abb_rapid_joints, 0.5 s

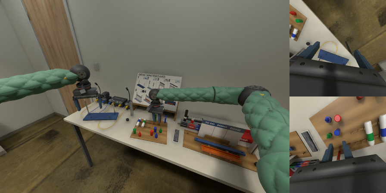R joints 96 51 -102 111 95 -89 99, 702 -247 92, -12 -7 -99, 62 77 -13, 30. L joints 100 47 -87 111 -80 97 -116, 716 187 262, 0 0 -100, 0 100 0, 110. Torso joints 589. Base. Camera 152 -22 579, 88 -21 -44, -23 -97 0
T_ROB_R: MoveAbsJ [96.4,51.0,-101.8,111.4,94.6,-89.2,98.6], vmax, fine, tool0;
T_ROB_R: g_MoveTo 29.6;
T_ROB_L: MoveAbsJ [100.2,47.5,-87.3,110.8,-80.3,96.9,-115.8], vmax, fine, tool0;
T_ROB_L: g_MoveTo 110.0;
Set_torso [588.5];
Set_base [0.0,0.0,0.0];

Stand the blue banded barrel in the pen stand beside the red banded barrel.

T_ROB_R: MoveAbsJ [88.1,37.4,-94.9,87.3,118.5,-91.2,75.4], vmax, fine, tool0;
T_ROB_L: MoveAbsJ [100.2,47.6,-87.3,111.1,-80.3,96.8,-115.7], vmax, fine, tool0;
Set_torso [589.5];
Set_base [0.0,-0.2,0.0];
